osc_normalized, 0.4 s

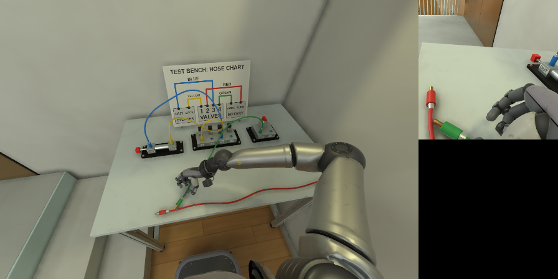R 367 43 39, -44 37 -82, 64 77 0, 14, tips 14 20 90, 14 58 92, 5 37 63, -8 34 55. Base. Camera 129 -14 581, 66 -10 -74, -15 -99 0

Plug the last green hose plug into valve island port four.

[-0.053, 0.052, -0.031, 0.001, 0.000, 0.007, 0.63, 0.000, 0.000, 0.000, 0.000, 0.000, 0.000, 0.000, 0.000, 0.000, 0.000, 0.000, 0.000, 0.000, 0.000, 0.000]
